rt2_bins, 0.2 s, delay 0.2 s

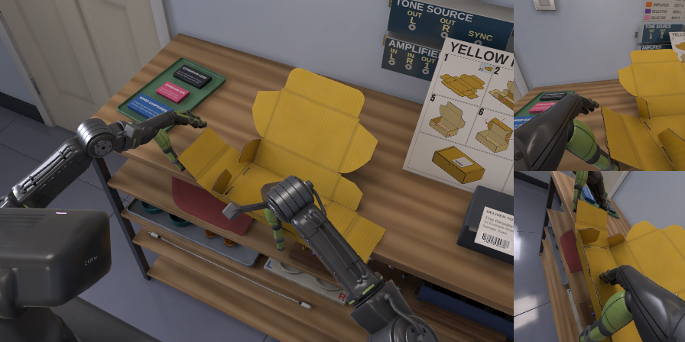R 491 -41 800, -3 -4 -100, 78 62 -5, 96, tips 15 -12 123, 21 105 125, 3 104 125, -13 107 122, -28 104 102. L 581 220 834, 26 -59 -77, -96 -10 -25, 96, tips 15 13 123, 21 -106 124, 4 -107 125, -12 -107 122, -28 -104 102. Base. Camera -51 -345 1704, 55 34 -76, 47 -88 -6

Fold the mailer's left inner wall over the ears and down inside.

0 128 128 128 128 128 128 0 128 128 128 128 128 128 129 129 128 128 128 128 128 128 128 138 119 135 118 141 122 0 128 128 128 128 128 128 128 128 128 128 128 128 128 128 128 128 128 128
